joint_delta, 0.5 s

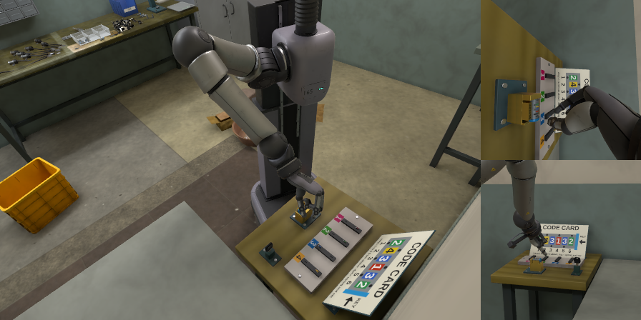R joints 150 45 3 131 -5 22 -94, 475 -188 70, 46 -25 -85, 59 80 9, 3, tips 13 28 105, 13 51 105, 5 37 62, -8 34 56. Torso joints 705. Base. Camera 847 -413 695, -70 13 -70, 29 95 -11

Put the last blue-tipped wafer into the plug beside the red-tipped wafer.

R177790880258357047114500t500500500i500500500m500500500r500500499 B500500500
